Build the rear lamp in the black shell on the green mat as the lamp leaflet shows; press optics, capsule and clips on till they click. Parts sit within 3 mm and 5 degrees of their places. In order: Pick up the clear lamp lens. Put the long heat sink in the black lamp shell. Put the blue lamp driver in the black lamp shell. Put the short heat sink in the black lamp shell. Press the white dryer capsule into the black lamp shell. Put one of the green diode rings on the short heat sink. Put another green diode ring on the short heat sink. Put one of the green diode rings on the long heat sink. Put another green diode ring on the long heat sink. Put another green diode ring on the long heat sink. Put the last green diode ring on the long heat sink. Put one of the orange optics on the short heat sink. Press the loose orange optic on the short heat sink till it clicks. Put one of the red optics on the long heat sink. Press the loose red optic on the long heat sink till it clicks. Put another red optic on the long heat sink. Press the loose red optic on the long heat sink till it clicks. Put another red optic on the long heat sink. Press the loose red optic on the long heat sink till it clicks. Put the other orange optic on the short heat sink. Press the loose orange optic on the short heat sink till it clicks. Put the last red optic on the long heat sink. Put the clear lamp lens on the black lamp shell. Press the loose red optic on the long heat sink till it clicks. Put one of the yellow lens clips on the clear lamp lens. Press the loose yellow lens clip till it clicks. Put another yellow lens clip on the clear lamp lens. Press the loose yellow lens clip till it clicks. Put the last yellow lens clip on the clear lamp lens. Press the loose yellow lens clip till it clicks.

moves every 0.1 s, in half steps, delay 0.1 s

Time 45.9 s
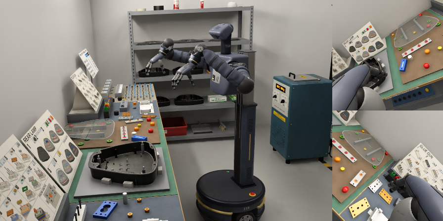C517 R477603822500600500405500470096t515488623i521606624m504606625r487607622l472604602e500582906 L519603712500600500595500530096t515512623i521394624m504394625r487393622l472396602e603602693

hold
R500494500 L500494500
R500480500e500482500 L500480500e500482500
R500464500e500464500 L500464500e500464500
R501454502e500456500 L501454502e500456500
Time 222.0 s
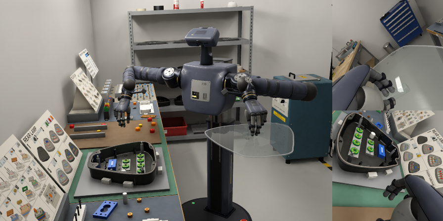C517 R435649697500600500465500406043t515517624i523574625m507574625r490540566l479539560e442590800 L586624574503598482484519597007t515464624i524443625m506442626r490457556l478458551e658596625

R508500604500486500500t500502500i500499500m500499500e598422579
R519500605499486498500t500509499i500497499m500497499r500500498l500501499
R524500604500484500500t500502500i499500500m500499500r499500500l500501500
R525500602500484500500t500501500i500502500m500501500r500500501e611462549
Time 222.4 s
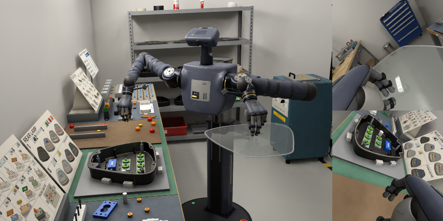C517 R438649719500600500476500403036t515521624i523572625m507572625r490540565l479539559e465574815 L586624574503598482484519597007t515464624i524443625m506442626r490457556l478458551e658596625

R525504602502484499500t500498500r500500501l500500501e611494549
R527514598502484499500e605516544
R523532581500486500500
R517548559500488500500
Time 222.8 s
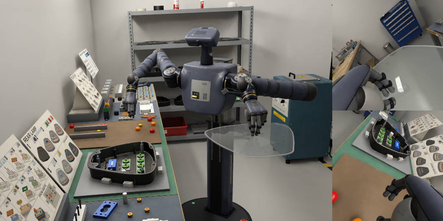C517 R443652739500600499486499401040t515519624i524574625m507574625r490540566l479539560e487576824 L586624574503598482484519597007t515464624i524443625m506442626r490457556l478458551e658596625

R509552535502490499500
R503544516502492499500
R500526506
hold
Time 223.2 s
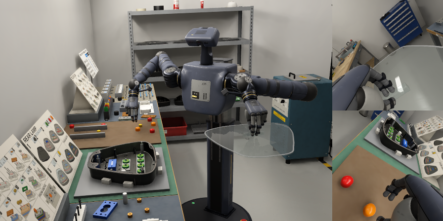C517 R445661744500600499491499400040t515519624i524574625m507574625r490540566l479539560e487579825 L585624574503598482484519597007t515464624i524443625m506442626r490457556l478458551e658596625

hold
hold
hold
hold
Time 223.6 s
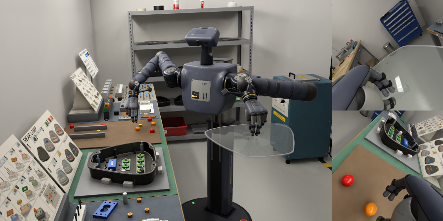C517 R445661744500600500491500400040t515519624i524574625m507574625r490540566l479539560e487579825 L586624574503598482484519597007t515464624i524443625m506442626r490457556l478458551e658596625

R507520499500498500500
R513538497
R510550496
R506552500501500502500
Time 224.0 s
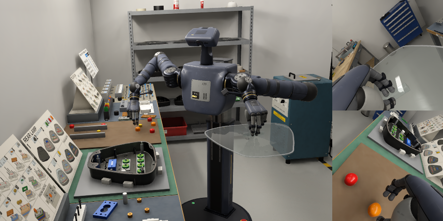C517 R447668743500600500492500400040t515519624i524574625m507574625r490540566l479539560e484580824 L586624574503598482484519597007t515464624i524443625m506442626r490457556l478458551e658596625

R501544502
R501532502
R501516502
R500504500
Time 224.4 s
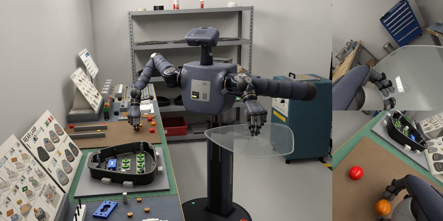C517 R447675743500600500492500400040t515519624i524574625m507574625r490540566l479539560e479581823 L586624574503598482484519597007t515464624i524443625m506442626r490457556l478458551e658596625

hold
hold
Rt500504500i500496500m500496500
Rt500505500m500495500
Ri500496500
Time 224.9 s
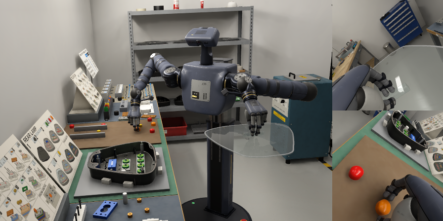C517 R447675743500600500492500400034t515522624i524571625m507571625r490540566l479539560e479581823 L586624574503598482484519597007t515464624i524443625m506442626r490457556l478458551e658596625

Rt500504500i500496500m500495500
Ri500496500m500495500
Rt500503500i500496500m500495500
Rt500499500i500495500m499500500
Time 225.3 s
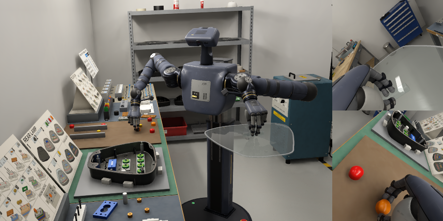C517 R447675743500600500492500400027t515524624i524567625m507566625r490540566l479539560e479581823 L586624574503598482484519597007t515464624i524443625m506442626r490457556l478458551e658596625

Ri500501500m500499500
Rt500507499i500498500m500497499r500500499l500500499
Rt501514497i499496499m500494498r500500497l501500497 Lt504480493
R501498502t500508499i499497499m500496499
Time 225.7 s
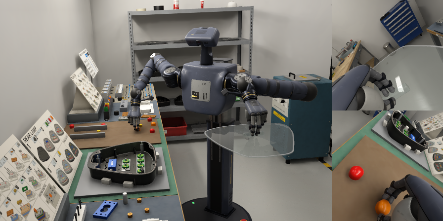C517 R447675743500600500492500400025t515526624i524566626m506565625r490540565l479539559e479581823 L586624574503598482484519597007t516464624i524443625m506442626r490457556l478458551e658596625

R501478502t500508498i499496498m500495498r500500497l501500497
R500454500t501509498i499495498r500500497
R499432490499502498500t501511498m500494498r500500497l500500498
R497422476t501511497i500495499r500500497l500500498
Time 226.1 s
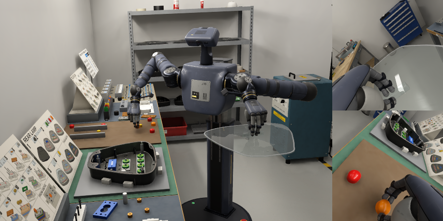C517 R447666743500600500492500400025t515526624i523566625m506565625r490540561l479540555e484578824 L586624574503598482484519597007t517464624i524442625m506442626r490457556l478458551e658596625

R495430446t501512497r500500497l500501498
R495448417t501513497i499494499m499494498l500501498
R494472399t501514496i499493498m499493497r500501498l500501498e401500462
R494488392t501515496i499492498m500492497l500501498e387520452
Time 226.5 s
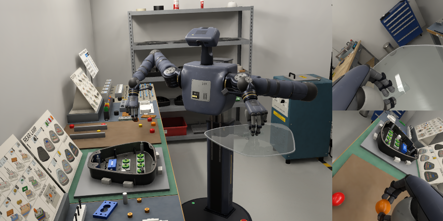C517 R446654724500600501492501400024t516526624i524566625m506565625r490540558l478541552e472575819 L586624574503598482484519597007t517464624i524442625m506442626r490457556l478458551e658596625

R495496390t501516496i499491498m500491497r500501498e382542441
R497498389r500501499l500501499
R497498389 Lt502481492m499510495
R494498389r499502499
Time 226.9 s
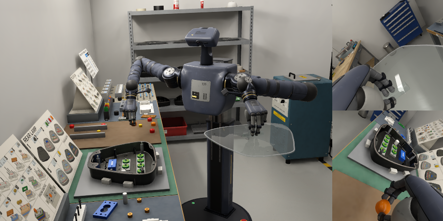C517 R445654702500600500492500400024t516526624i524565625m506564625r490541557l478542551e447588804 L586624574503598482484519597007t516464624i524442625m506442626r490457556l478458551e658597625

R494500389500506500500
R497500389498514501500
R497500389498520501500
R497498389498524501500e451566376
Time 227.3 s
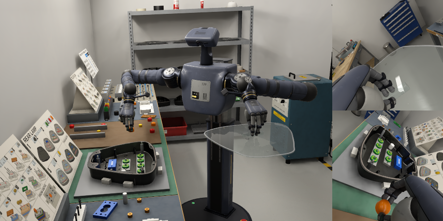C517 R444654678500600500483500402024t516526624i524565625m506564625r490543556l478542551e431606781 L586624574503598482484519597007t516464624i524442625m506442626r490457556l478458551e658597625

R497498389500526500500e462554371
R497500389500524500500e475544368
R497500389498524501500
R497500389498524501500
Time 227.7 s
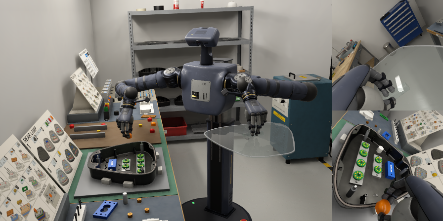C517 R443654654501600500465500406024t516526624i524565625m506564625r490543556l478542551e425616753 L586624574503598482484519597007t516464624i524442625m506442625r490457556l478458551e658596625

R498500391500524500500
R496500392501524502500
R495500390500524503500
R495504390498522501500
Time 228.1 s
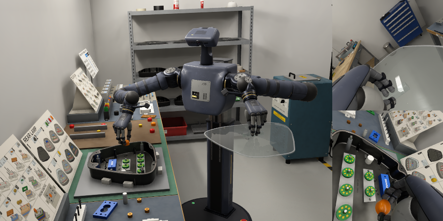C517 R443654630501600501448501415024t516526624i524565625m506564625r490543556l478542551e428620726 L586624574503598482484519597007t516464624i524442625m506442625r490457556l478458551e658596625

R496510400498514501500e531498410 Lt501481493m499509496
R496518419
R494526444
R497532469
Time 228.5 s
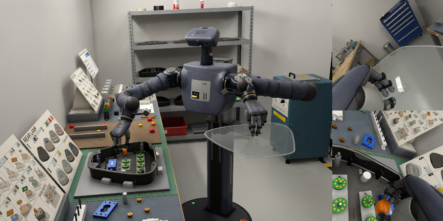C517 R442658611500600501443501418024t516526624i524565625m506564625r490543556l478542551e435620709 L586624574503598482484519597007t515464624i524442625m505442626r490457556l478458551e658596625

R498522489
R499508498
hold
hold
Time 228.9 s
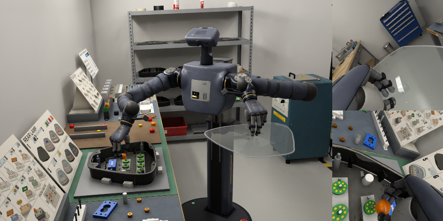C517 R442660610500600500443500418024t516526624i524565625m506564625r490543556l478542551e436621708 L586624574503598482484519597007t515464624i524442625m505442626r490457556l478458551e658596625

R509514492
R518526484
R516524488
R506516498
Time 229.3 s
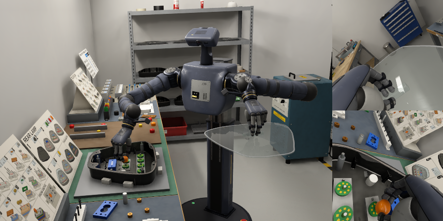C517 R445664607500600500443500418024t516526624i524565625m506564625r490543556l478542551e438623706 L586624574503598482484519597007t515464624i524442625m505442626r490457556l478458551e658596625

R500512503
R500512503
R498512501
R500512500
